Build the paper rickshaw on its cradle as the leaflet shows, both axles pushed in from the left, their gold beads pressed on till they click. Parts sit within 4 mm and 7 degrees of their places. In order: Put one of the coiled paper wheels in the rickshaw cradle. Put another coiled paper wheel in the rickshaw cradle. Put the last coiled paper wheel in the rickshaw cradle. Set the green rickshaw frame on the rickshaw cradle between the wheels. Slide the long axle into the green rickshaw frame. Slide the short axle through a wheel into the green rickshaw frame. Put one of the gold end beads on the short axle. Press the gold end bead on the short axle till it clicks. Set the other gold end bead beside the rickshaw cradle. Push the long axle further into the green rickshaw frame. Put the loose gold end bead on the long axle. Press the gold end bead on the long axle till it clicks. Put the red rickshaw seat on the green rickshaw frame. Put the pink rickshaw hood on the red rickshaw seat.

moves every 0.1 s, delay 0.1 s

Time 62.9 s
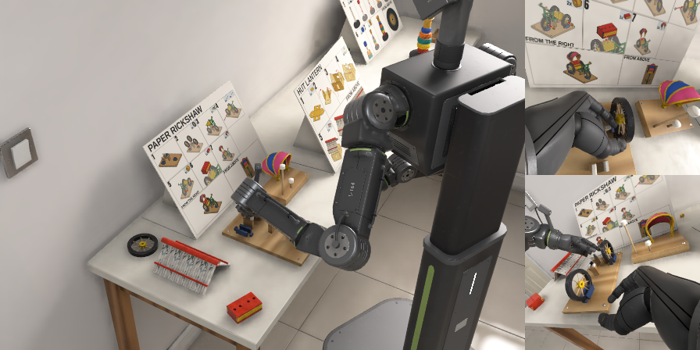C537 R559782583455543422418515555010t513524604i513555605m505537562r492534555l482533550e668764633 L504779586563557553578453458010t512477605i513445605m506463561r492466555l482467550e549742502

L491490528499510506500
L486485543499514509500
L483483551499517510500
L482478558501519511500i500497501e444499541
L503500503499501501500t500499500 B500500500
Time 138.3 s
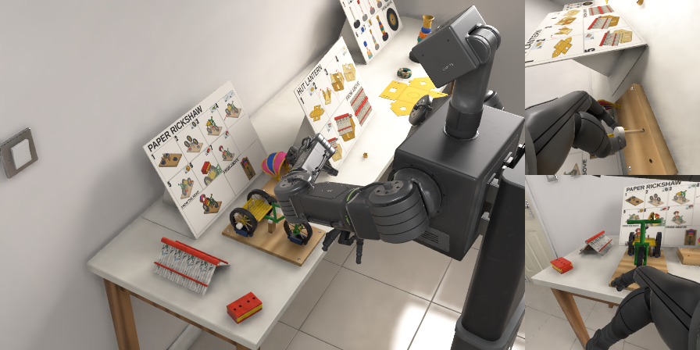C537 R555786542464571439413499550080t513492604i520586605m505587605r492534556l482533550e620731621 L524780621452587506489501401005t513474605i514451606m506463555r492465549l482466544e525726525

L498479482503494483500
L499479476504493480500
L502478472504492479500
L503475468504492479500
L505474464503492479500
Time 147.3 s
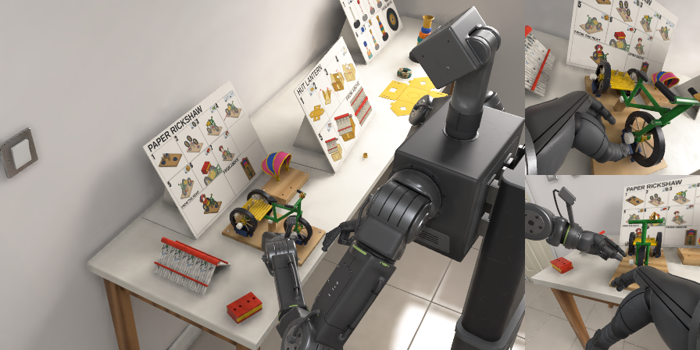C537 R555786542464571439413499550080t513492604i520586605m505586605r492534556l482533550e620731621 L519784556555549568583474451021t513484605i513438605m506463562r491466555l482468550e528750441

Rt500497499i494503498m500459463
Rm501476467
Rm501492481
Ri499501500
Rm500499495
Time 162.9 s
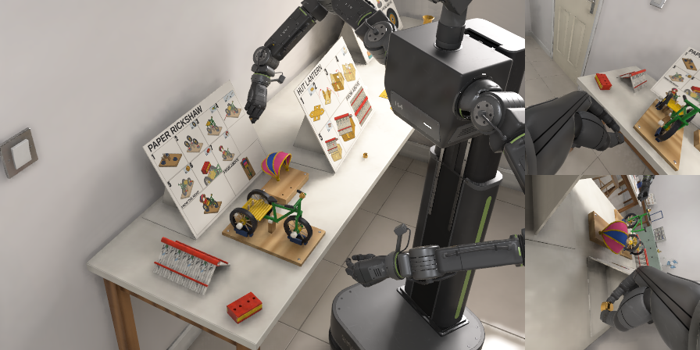C537 R494773688458591494515501401003t512528604i513551605m506538554r492535548l482535544e558684722 L558770521469549582587479545000t512467605i514454606m506463562r491466555l482467550e662720492

R505444503 Lt501493498i501507498m500500499r500500499l500500499
R505441500 Lt501492497i501508497m500500497r500500497l501500498
R504440499 Lt501495498i501505498
R503440499e522475498 L501499500i501504499m500500497l501500498
R504440499 Lm500500497r500500498l500500498
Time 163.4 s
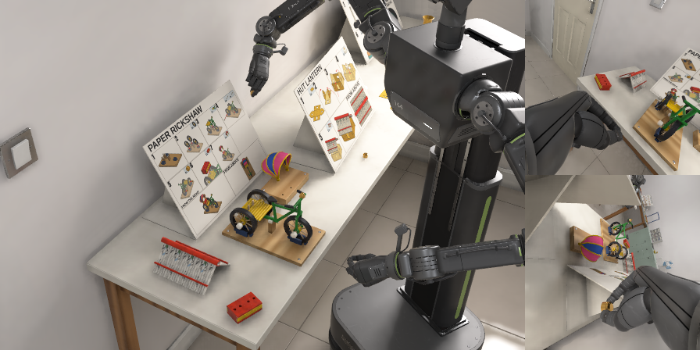C537 R495748689458591495515501401003t512528604i513551605m506538554r492535548l482535544e569670723 L558770521470549582587479545000t513465604i514456605m506463560r491466553l482467548e662720492

R504441500 Lr500499498
R504445500
R503455499 Ll500499499
R502466499 Lt500496499
R501480500
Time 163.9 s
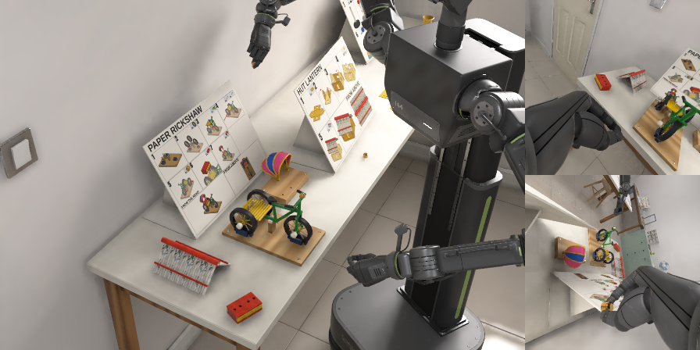C537 R497724689458591495515501401003t512528604i513551605m506538554r492535548l482535544e577659721 L558770521470549582587479545000t513465604i514456606m506463557r492465551l482466546e662720492

Li500503499
hold
hold
hold
hold
B500503495
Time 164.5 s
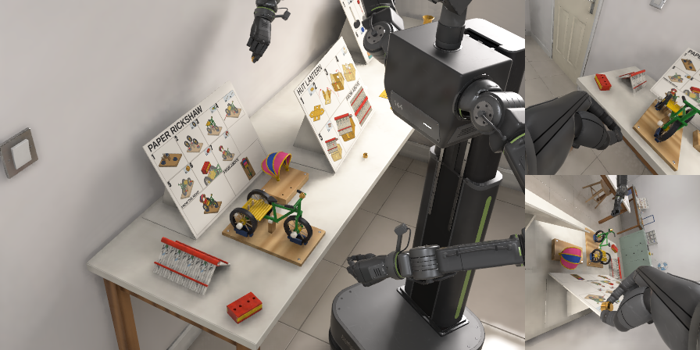C537 R497720689458591494515500401003t512528604i513551605m506538554r492535548l482535544e579658721 L558770521470549582587479545000t512465604i514456606m506463557r492465551l482466546e662720492

B500507487
B501512477
B501517468
B501521459
B502525451
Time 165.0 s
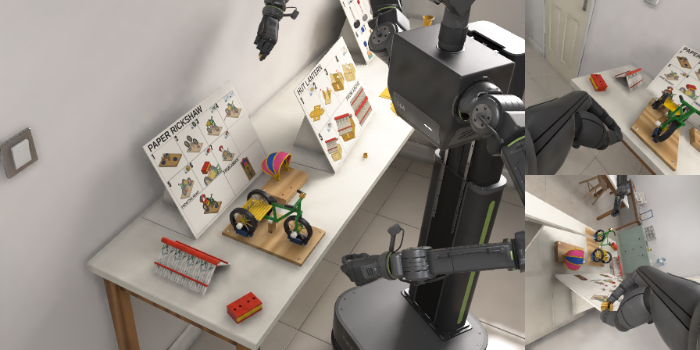C537 R506721694458591497507500400003t512528604i513551605m506538554r492535548l482535544e593658718 L553770522476549584590479538000t512465604i514456606m506463557r492465551l482466546e653720483

B502529443
B503533437
B503536432
B503538427
R501499498 B504539424
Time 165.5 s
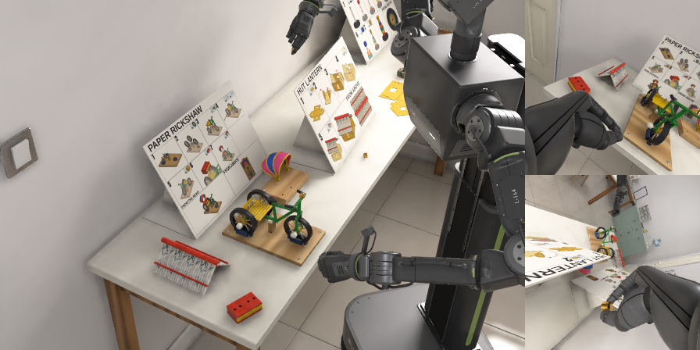C537 R534720704458591507484500401003t512528604i513551605m506538554r492535548l482535544e626658707 L540770526497549587596479515000t512465604i514456606m506463557r492465551l482466546e626720464

B505540422
B504541420
B504541420
B504540422
B504538425
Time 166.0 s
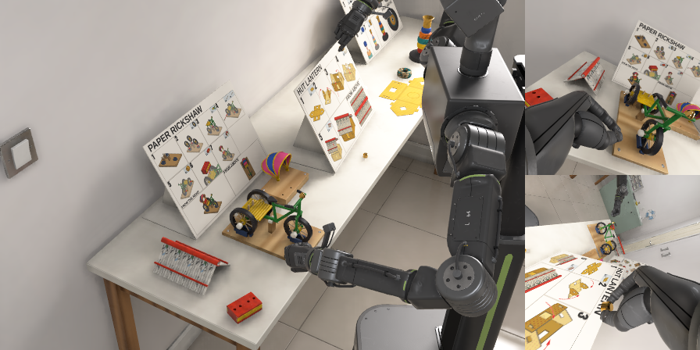C537 R569720707462591518458500409003t512528604i513551605m506538554r492535548l482535544e655658688 L526770534521549585597479489000t512465604i514456606m506463557r492465551l482466546e596720452

B503537429
B503535434
Rt502507498 B503531439
B502527445
Lt501497498 B501524453
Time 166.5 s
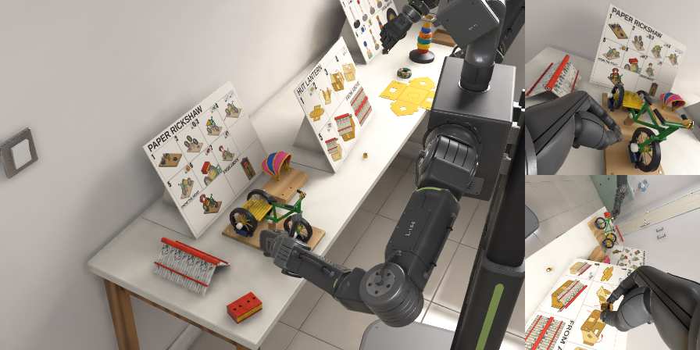C537 R605720700469591529434501425004t513528604i513551605m506538554r492535548l482535544e683658655 L514770546544549576590479461000t512465604i514456606m506463557r492465551l482466546e556720448

B501520462
B501515471
B501510480
B500506489
hold
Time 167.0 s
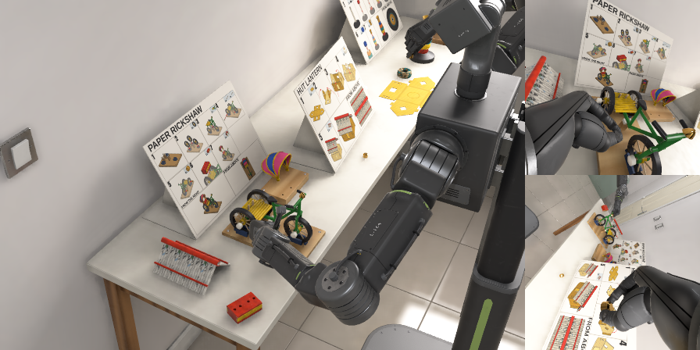C537 R619720694472591532425501434004t514528604i513551605m506538554r492535548l482535544e690658643 L511770552553549570585479451000t513466604i514456606m506463557r492465551l482466546e542720449

hold
hold
hold
Lt500496499
hold
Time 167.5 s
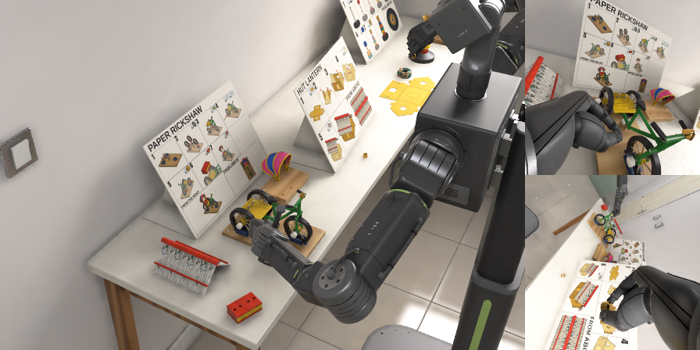C537 R619720694472591532425500434004t514528604i513551605m506538554r492535548l482535544e690658643 L511770553553549570585479451000t513466604i514456606m506463557r492465551l482466546e543720449

hold
hold
R493511493495502500500 L509509503499499496500
R485523486490504500500t499507498 L516519505498497492500
R477535478485507500500 L519529504498496487500
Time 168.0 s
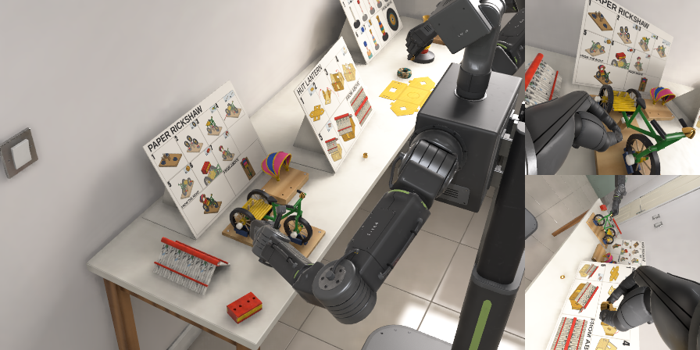C537 R618723693473592529424498435004t514528604i513551605m506538554r492535548l482535544e690658643 L512772553553548570584476452000t512465604i514456606m506463557r492465551l482466546e543720450

R474541473482509500500 L517533502499495484500
R473543470480510500500 L514532499501494482500
R473542468480510500500 L510527499502493482500
R474540466480510500500 L508520500503493482500
R475539466480510500500 L506513502504494483500
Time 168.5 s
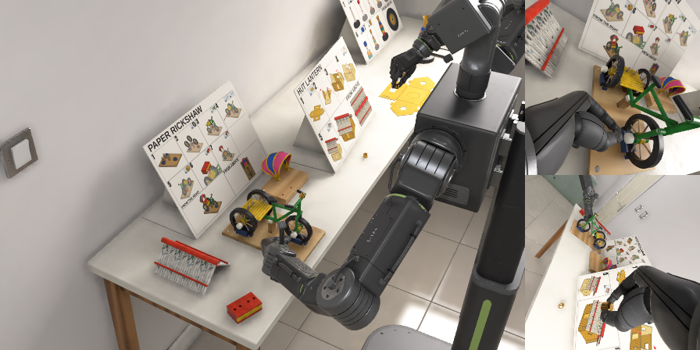C537 R606742680476597505416482449004t512528604i513551605m506538554r492535548l482535544e685664652 L519785554558532575579455459000t512465604i514456606m506463557r492465551l482466546e545728452

R475538465480510499500 L504507502503496489500
R475537464480511498500t502507498 L502503501502498495500
R474535462480511498500
R474533461481511498500
R474532460481511498500
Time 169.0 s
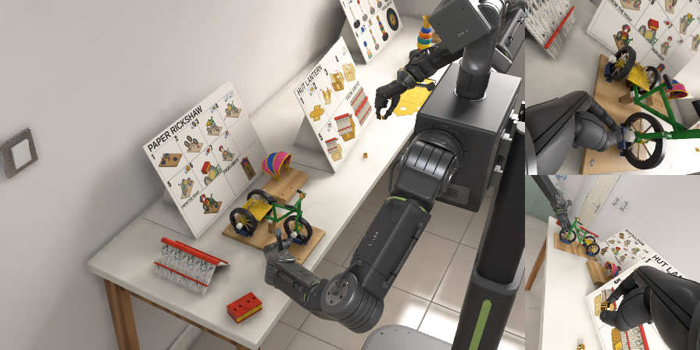C537 R594759663477595478408472472004t513528604i513551605m506538554r492535548l482535544e678676661 L520788555557522579575446461000t512465604i514456606m506463557r492465551l482466546e548733454

R473531460481512497500 L501499500
R473530459481512496500
R472528458481512496500
R471526457482512496500
R470525456482512496500
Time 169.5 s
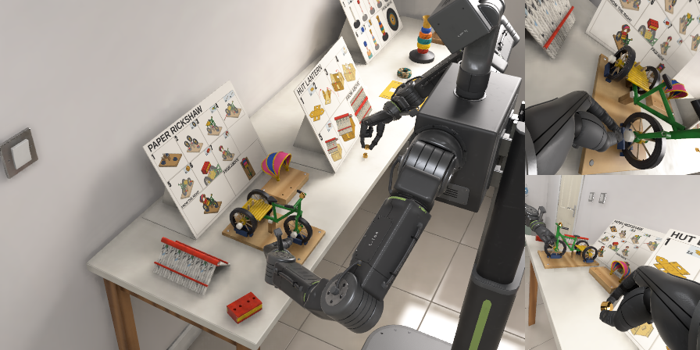C537 R581773643477586454404473499004t513528604i513551605m506538554r492535548l482535544e670693667 L520787555557522579575446461000t512465604i514456606m506463557r492465551l482466546e548733454

R469523455482512496500
R468522454482512495500
R466519453482512495500
R465516452482512494500
R463513452482512494500
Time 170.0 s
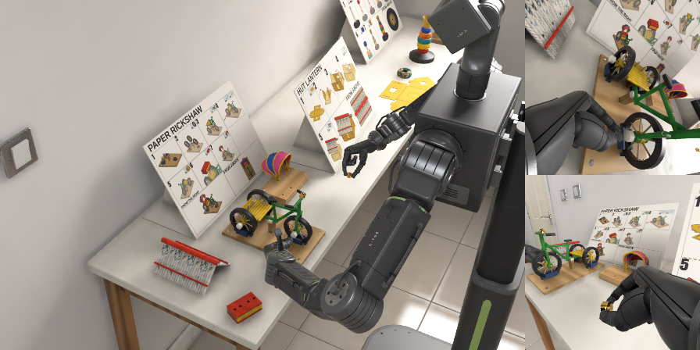C537 R566783622473571435404484523004t513528604i513551605m506538554r492535548l482535544e661715667 L520787555557522579575446461000t512465604i514456606m506463557r492465551l482466546e548733454

R462511452482512494500
R461508451482512494500t499507498i501491497
R461505451482511493500
R461501451482511493500
R461499453483510493500
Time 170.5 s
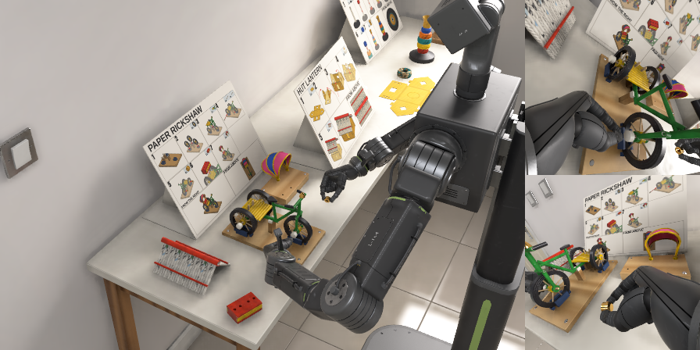C537 R548787599467554422409504542004t512528604i513551605m506538554r492535548l482535544e650739656 L520787555557522579575446461000t512465604i514456606m506463557r492465551l482466546e548733454

R465497457485509493500
R470497462489507495500
R477499468494504497500t502507498
R483501475
R491501485
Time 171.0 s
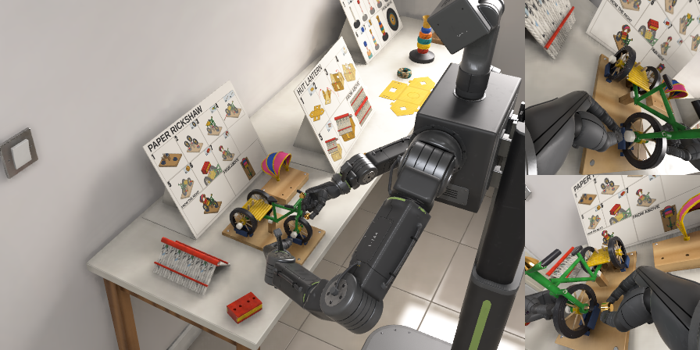C537 R533787579463542417415521549004t513528604i513551605m506538554r492535548l482535544e637756638 L520787555557522579575446461000t512465604i514456606m506463557r492465551l482466546e548733454

hold
hold
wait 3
R501500501
R502500502
hold
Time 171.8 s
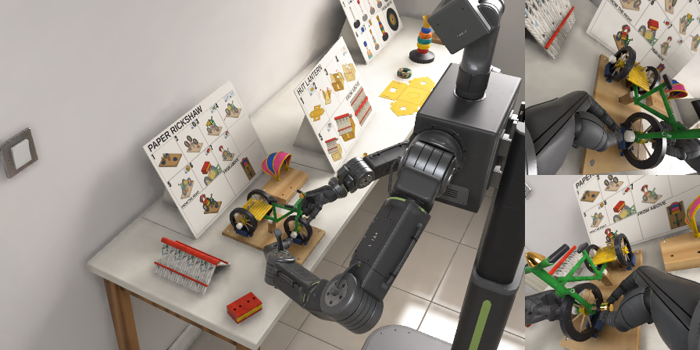C537 R532787578462542417415521549004t513527604i513551605m506538554r492535548l482535544e636757636 L520787555557522579575446461000t512465604i514456606m506463557r492465551l482466546e548733454

hold
hold
R499500496499500500500 L504499504
R497501492 L506499508
R496500491 L506499507500499500500
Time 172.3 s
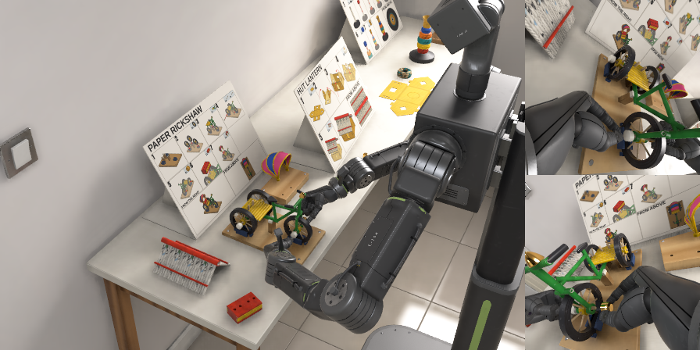C537 R532787577462541417415521549004t513527604i513551605m506538554r492535548l482535544e636757636 L521787556557522579575446461000t512465604i514456606m506463557r492465551l482466546e548733454

R497500494 L504499504
R499499496500500501500 L502499503
R499499497 L502499503
R499499497
R498500496
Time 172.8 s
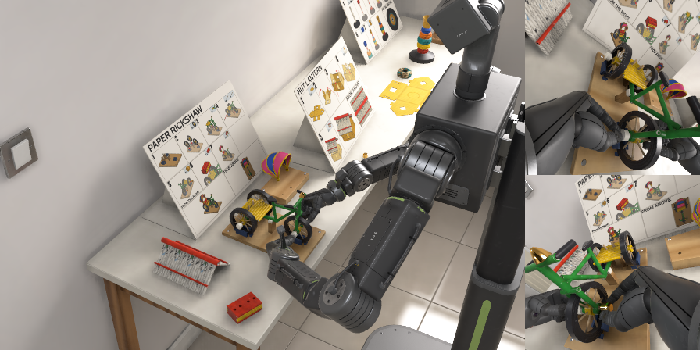C537 R531787574462541417415521549004t513527604i513551605m506538554r492535548l482535544e634759633 L522787558557522579575446461000t512465604i514456606m506463557r492465551l482466546e547733455

R498500495 Lt501494498i501505498
R498501495i501493498 Lt501492498i501506497m500500499r500500499l500500499
Lm500500498r500500498
L502500501i501506498l500500498
Lt501492498i501507498m500500498r500499498
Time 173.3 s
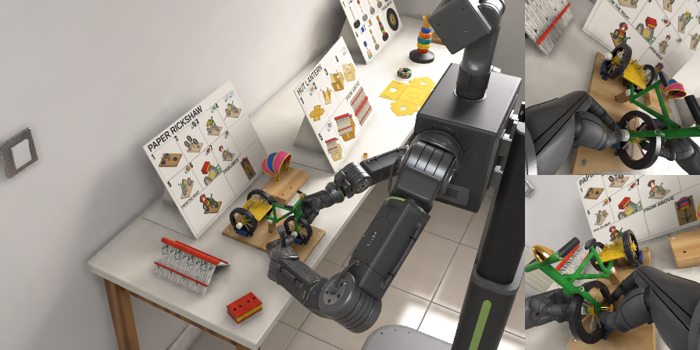C537 R530787573462541417415520549004t513527604i513550605m506538554r492535548l482535544e633760632 L522787558557522579575446461000t512465604i514456605m506463556r492465550l482466545e547733455

hold
hold
hold
Rt501507499i501495499
R500501499t500502500i500498500
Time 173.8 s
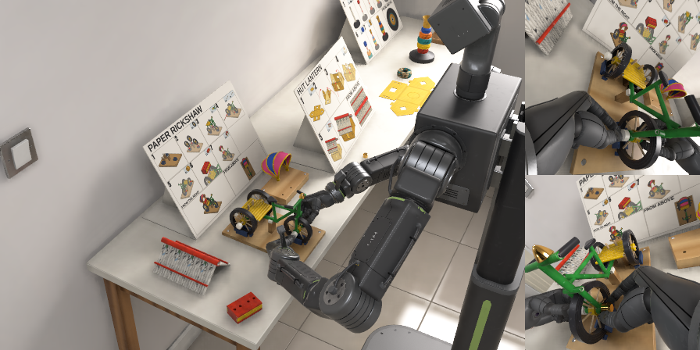C537 R530787573462541417415520549004t512527604i513550605m506538554r492535548l482535544e633760632 L522787558557522579575446461000t512465605i514456605m506463554r492464548l482466544e547733455

Rt500499500i500501500
Rt500499500
R501500499t501499500i500502500
Rt501498500i500503500 Lt501495498i501505498
Rt500495499i499505500m500500501r500500501l500500501 L501499500t501494498m500500501r500501501l501500501
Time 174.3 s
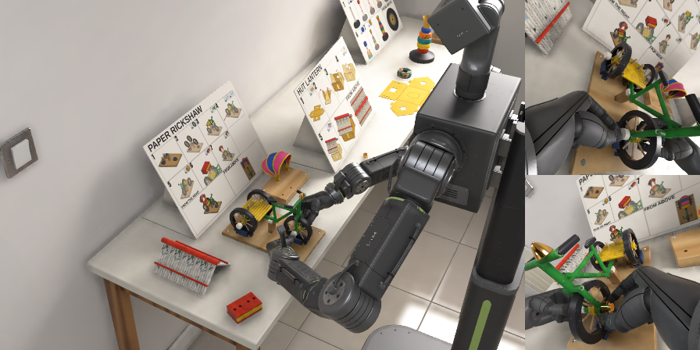C537 R530788573462541417415521549007t512525605i513551605m506538554r492535548l482535544e633760631 L522787558557522579575446461000t512464604i514456605m506463554r492464548l482466544e547734455

R502499501i499505500m500499504r500499504l501498502 Li501506498
R504499505t500497500m500500504l501498503 Lt501493498i501507498
R506498509498501500500t500499500i500503500m500499506l501498503 Lt501492497i501508497
R508498512495503500500r499500503 Lm500500499r500499500l500500499
R509499512492505500500r500500502 Lt502492497r500499499
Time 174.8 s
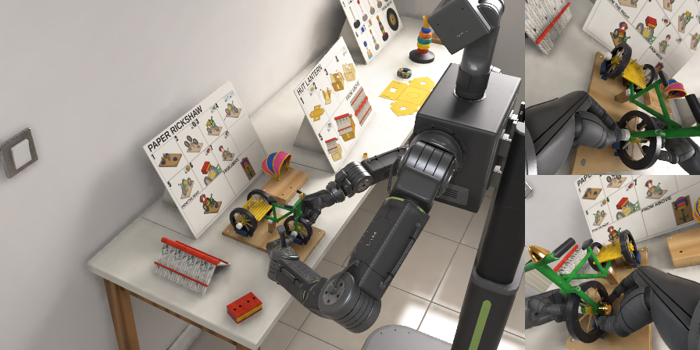C537 R531787574462540417416521549014t512520604i513558605m506537560r492534552l483532547e634759632 L522787558557522579575446461000t512464604i514456605m506463555r492465549l482466545e547733455

R507500509493504501500m500500502r500500502l500500502
R504500504r500500502 Lt502495499i501505499m500500501r499500500
Lt501496499i501504499r500501501l500500501
Rl500500501 Lm500500502r500501502l500500502
hold
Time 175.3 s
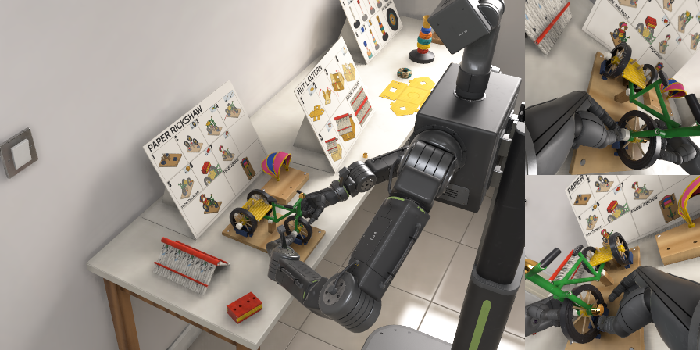C537 R532787577458533416417525551014t512520604i513558605m506536562r492534555l482532549e638759633 L522787558557522579575446461000t512465605i514457605m506463556r492465549l482466545e547734455

Rl500501501 Lm500500502r500500502
Lt501496498i500502499m500500502r500500502l501501502
Rt500504500i500496500 Lm500500503
Lr500501502
Rt500504500i500496500 Lt501496499i501501500l500500501
Rt500504500i500496500 Lt501495499
Ri500496500 Lt501494498i501501499
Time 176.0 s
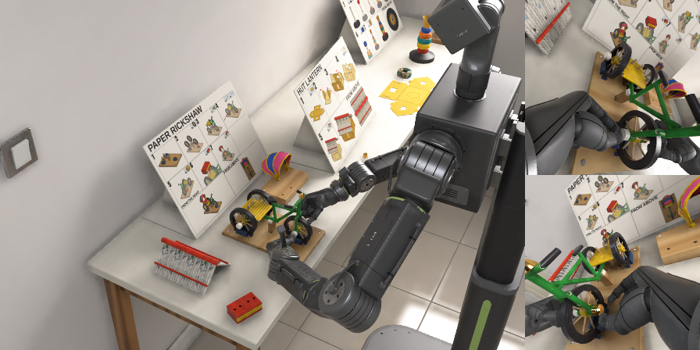C537 R532787577458533416417525551008t513524604i513554605m506536562r492534556l482533550e638759633 L522787558557522579575446461000t512467605i515458605m506463559r492466553l482467548e547733455

Rt500503500i500496500 Lt501494498i500503499m500500499r500499499l500500499
Rt500504500i501495500
Ri501495500 Lm500500498r500499498
Rt500504500i501495500 Ll500499499
Rt500504500i500495500
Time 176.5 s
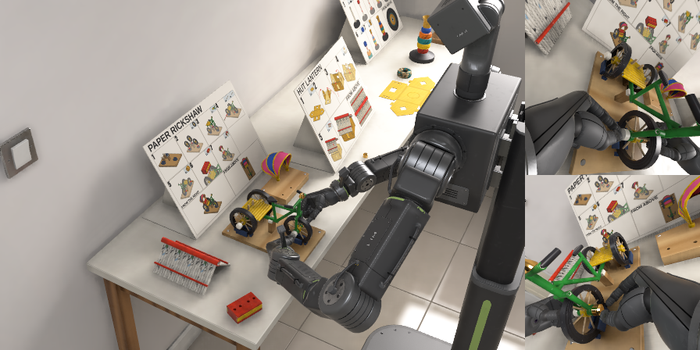C537 R532787577458533416417525551000t513529604i514548605m506536562r492534556l482533550e638759633 L522787558557522579575446461000t512465604i515456606m506463558r492465552l482467547e547733455

Rt500504500i500495500
Rt500504500
Rt500504500
R500499499t500502500i501496499
R500499497t500505498i501494498m500500498r500500498l500500499 L502499501
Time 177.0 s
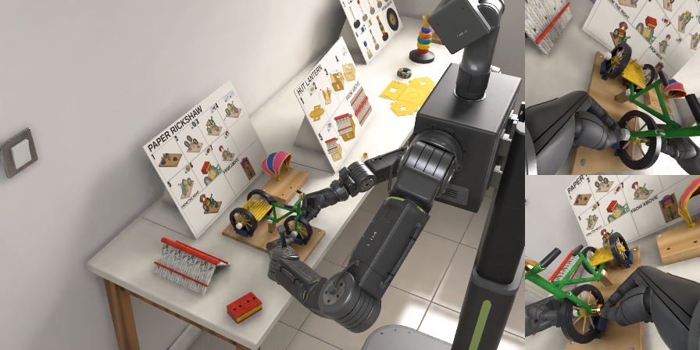C537 R532787577458533416417525551000t513533605i514543606m506536562r492534556l482533550e638759633 L522787558557522579575446461000t512465604i515456606m506463557r492465551l482466546e547734455

R499499496m500500497l500500498
R499500496r500500497 L502500502t501496498
R498500496t501508498i502491497m500500498l500500498 L503500504t501495498i501505498
R498501495m500500498r500500498l500500498 L504500506t501491498i501508497
R497501494m500500498r500500498 L505500507m500500499
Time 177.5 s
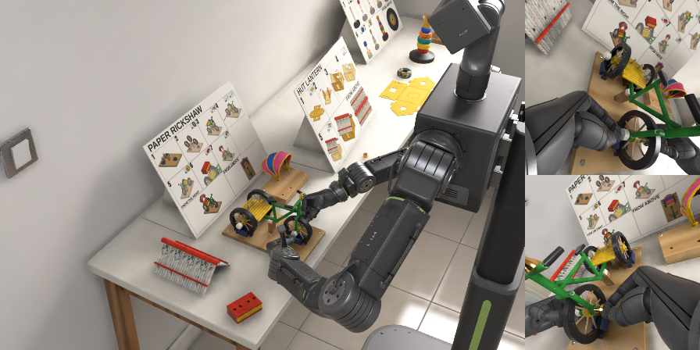C537 R532787576458534416418524551000t511533605i515541605m506536559r492534553l482533548e638760632 L522787559557522579575447461000t511465604i515457606m506463557r492465551l482466546e547734455

R497500492t502509497m500500498l501501498 L506500507r500500499
R497500492r500501498 L507501508t504490497i501508497l501500499
R497500491i500493497
L508501509i501507497
R497501490
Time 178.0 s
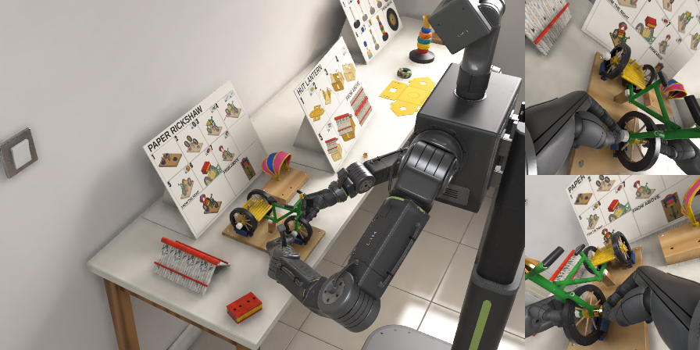C537 R531787576458534416418524551000t510532605i515539604m506536557r492535550l482534545e637760631 L522787559556522580575447462000t508465605i515458605m506463557r492465550l482466545e546733456

hold
R499501493 L507501506
R501500495 L505500502
R502500498 L504500500
R503499501 L502499498
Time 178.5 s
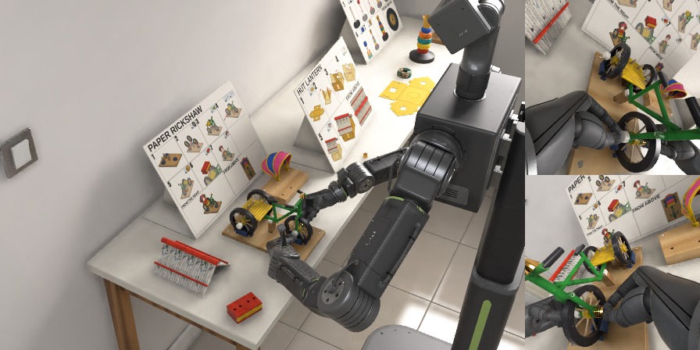C537 R531787576458534416418525551000t509531605i515540604m506536557r492535550l482534545e637760631 L522787559556522579575446462000t507466604i515459604m506463557r492465550l482466545e547734456

R504499502 L500499496t506490498i501506498
R503499503 L498499493
Rt504509497m500501499 L496500491t505491497i500507497
Rt504511497i501492497r500500499l500500499 L495499490m500500499r500500499
Rt504512496i502491496m500501498r500501498 L496500493t505491497i500508497
